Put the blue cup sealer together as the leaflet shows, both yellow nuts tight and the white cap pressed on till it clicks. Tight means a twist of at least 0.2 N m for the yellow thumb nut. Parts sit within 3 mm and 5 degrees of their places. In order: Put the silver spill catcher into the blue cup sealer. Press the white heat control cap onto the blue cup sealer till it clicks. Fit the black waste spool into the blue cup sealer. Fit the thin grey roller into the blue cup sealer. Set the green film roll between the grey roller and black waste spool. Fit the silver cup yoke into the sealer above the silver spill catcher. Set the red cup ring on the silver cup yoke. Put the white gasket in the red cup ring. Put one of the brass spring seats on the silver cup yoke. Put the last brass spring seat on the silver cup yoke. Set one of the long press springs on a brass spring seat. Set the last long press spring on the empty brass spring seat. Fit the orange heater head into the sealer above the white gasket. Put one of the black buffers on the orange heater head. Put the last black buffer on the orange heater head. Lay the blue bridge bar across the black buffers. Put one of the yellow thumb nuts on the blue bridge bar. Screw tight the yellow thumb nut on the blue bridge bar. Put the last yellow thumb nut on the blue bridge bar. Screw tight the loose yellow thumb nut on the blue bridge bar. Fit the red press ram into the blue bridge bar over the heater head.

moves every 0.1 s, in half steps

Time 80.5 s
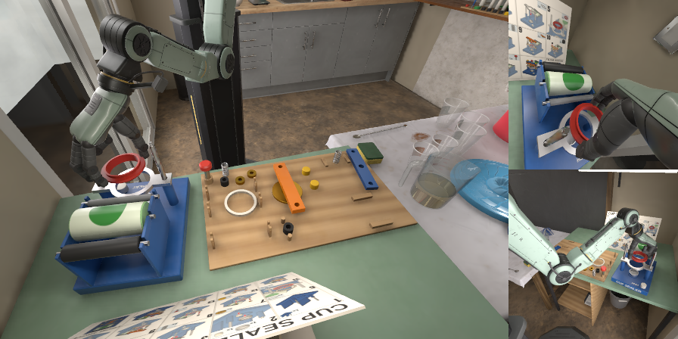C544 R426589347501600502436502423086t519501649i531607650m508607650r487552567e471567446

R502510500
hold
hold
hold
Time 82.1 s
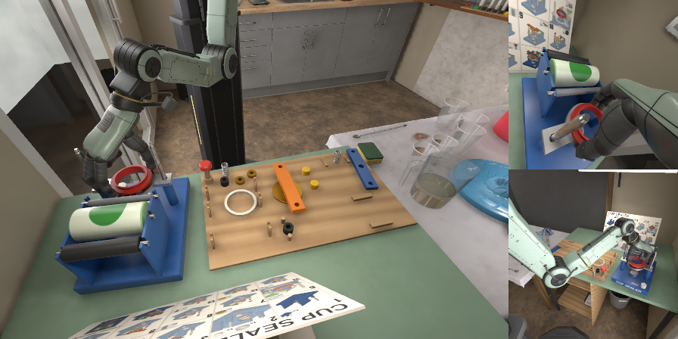C544 R426599348499600502436501423086t519501649i531607650m508607650r487552567e472568449

R500502498
hold
hold
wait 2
R500502500t501509501i500495500m500495500
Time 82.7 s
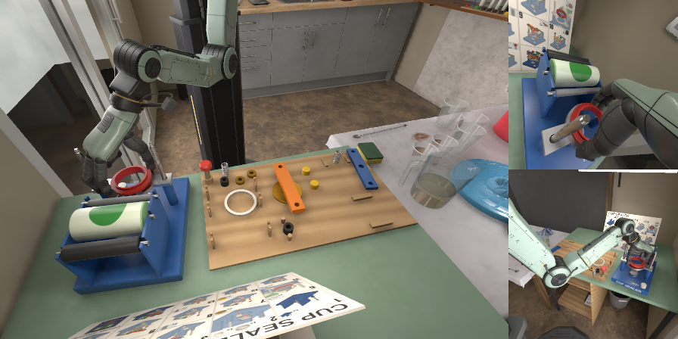C544 R426599348499600502436501423086t519501649i531607650m508607650r487552567e472568449

Rt499500500i500499500m500499500
R500502502t500499500i500501500m500501500
hold
Rt500500501i500501500m500501500
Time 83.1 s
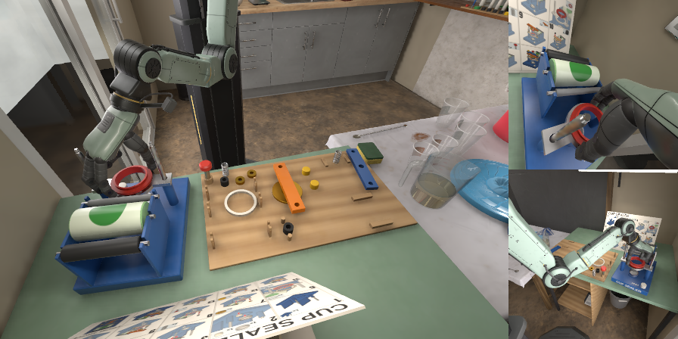C544 R426599348499600501436501423090t519499649i531608650m508608650r487552567e472568449

R500502500t500499500i500501500m500501500
Rt500496500i500506500m500506500r500500501
Rt500493500i499510500m500511500r500498505
Ri499509500r500499506
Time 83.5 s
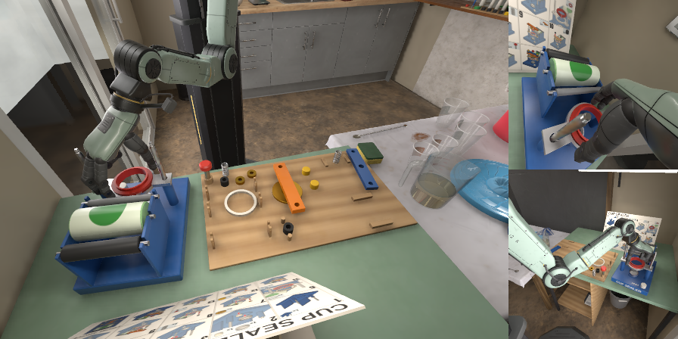C544 R426600348499600502436501423101t519494649i531615650m508614650r487552569e472569449

Rt500499500i500503500m500504500r500499506
R500494500t500502500m500499500r500499506
R500474500t500503500i500498500r500498505
R502448500r500498504
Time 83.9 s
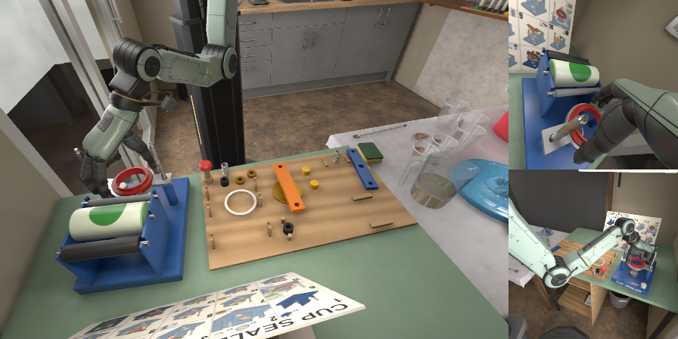C544 R426597348499600502436501423104t519494649i531617650m508617650r487549577e472568449

R510426500r500499503
R522418501502498500500t500501500i500499500m500499500
R538434503502488500500t500502500
R556458506500476498500t500506501i500497500m500497500r500500498
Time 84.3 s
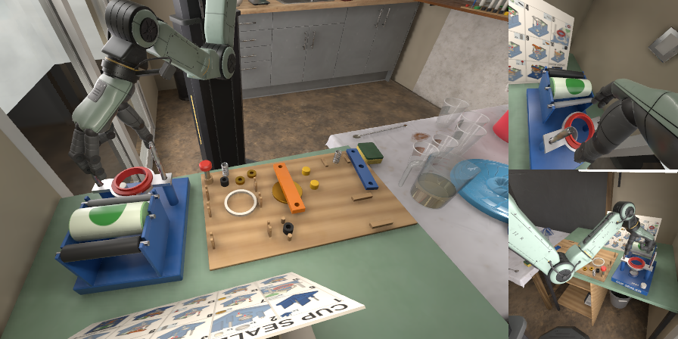C544 R431581348499600502439500421101t519496649i530616650m508617650r487548580e472567444

R576478509500468498500t500501500i500499500m500499500r500499500
R592490509500462498500t500499500i500501500r500500501
R598500512500462498500r500500501
R596506512500462498500
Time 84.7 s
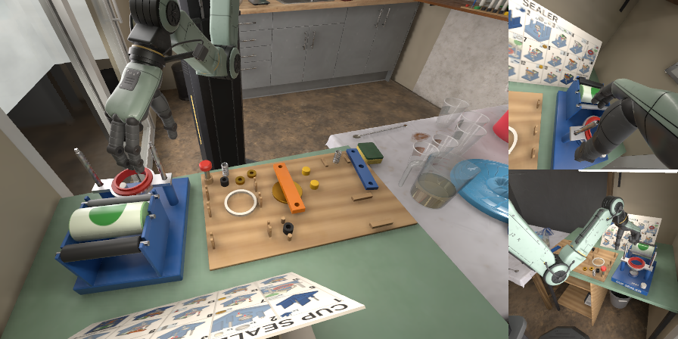C544 R450578350499600501462500408100t519497649i531616650m508615650r487548580e476569449

R592518509500462498500
R586530507500462498500
R580544507500462498500
R574556509500462498500
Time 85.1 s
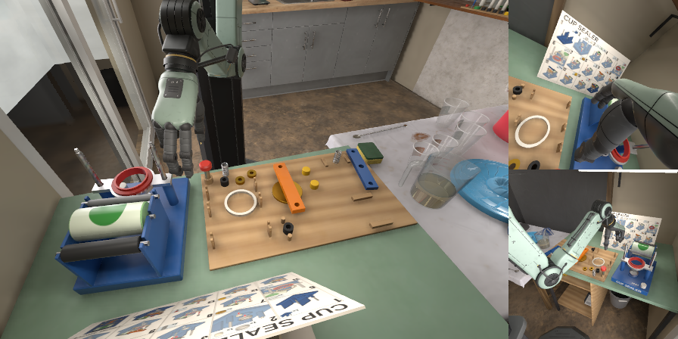C544 R469585352498600500490500400101t519496649i531616650m508615650r487548580e480571455

R568566509500464498500
R562574508498464496500
R560580508498462496500
R558580506498464498500
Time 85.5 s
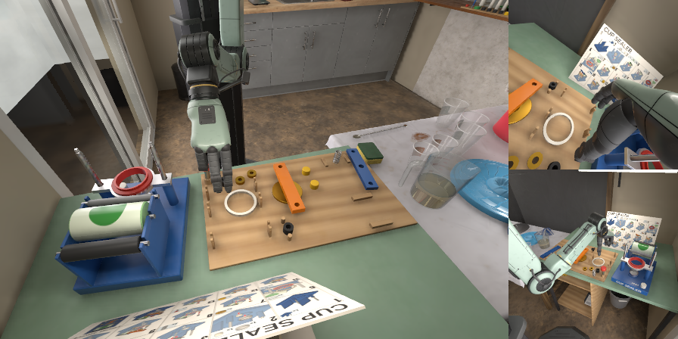C544 R483600354499600500519500402100t519496649i531616650m508616650r487548580e483573463

R546580504500472498500
R532578503500482498500
R516568503498490498500
R506552502
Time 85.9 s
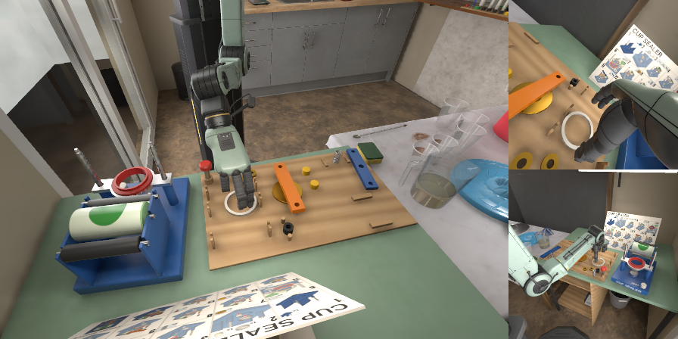C544 R490615355500600500533500406100t519496649i531616650m508616650r487548580e483573466

R500530502
hold
hold
hold
hold
